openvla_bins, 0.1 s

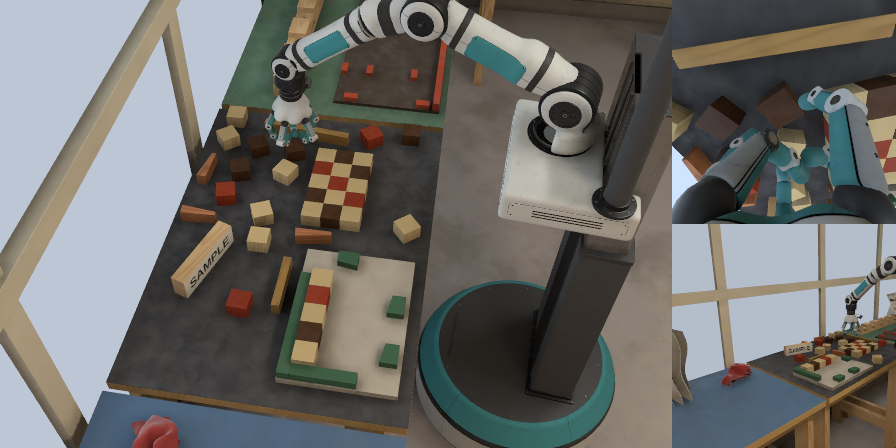R -113 -231 2049, 1 66 75, 21 74 -64, 39, tips 0 28 100, 39 -13 147, 16 22 109, -16 22 109, -39 -13 147. Base. Camera 1467, -1 -66 -76

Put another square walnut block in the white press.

129 133 133 128 128 128 62 128 128 128 128 128 128 128 128 128 128 128 128 128 128 128 128 128 128
